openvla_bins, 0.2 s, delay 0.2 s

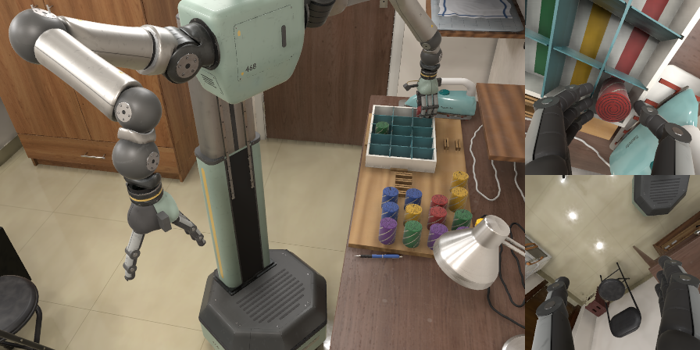R -196 152 954, 7 78 62, 76 -44 47, 126, tips 0 -75 145, 23 74 147, 0 74 147, -23 74 147. L 646 -262 1938, 8 78 62, -10 -61 79, 60, tips 0 41 145, 23 -36 146, 0 -37 146, -23 -36 146. Base. Camera 1880, -7 -79 -61

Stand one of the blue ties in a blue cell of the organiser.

128 128 128 128 128 128 255 128 128 128 128 128 128 128 128 128 128 128 128 123 122 113 128 132 132 122 128 128 128 128 128 128 128 128 128 128 128 128 128 128 128
